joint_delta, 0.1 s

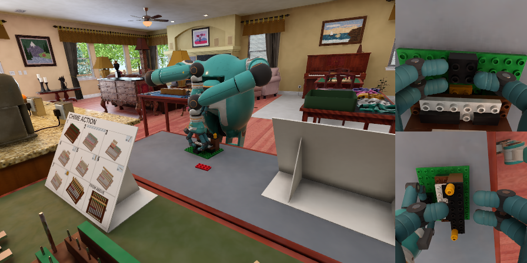R joints 89 26 -65 108 85 -99 -73, 339 42 164, 0 0 -100, -99 15 0, 25, tips 0 -22 129, 12 20 131, -12 20 131. L joints 90 44 -93 97 -93 68 -27, 442 98 27, -1 0 -100, -15 -99 0, 26, tips 0 21 127, 12 -21 131, -12 -21 131. Torso joints 480. Base. Camera 1183 610 436, -78 -53 -33, -55 83 -4

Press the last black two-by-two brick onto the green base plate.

R499500499499500501499501i500501500m500500500 L500500501499502501498504t500502501i500499500m500498500 B500500500
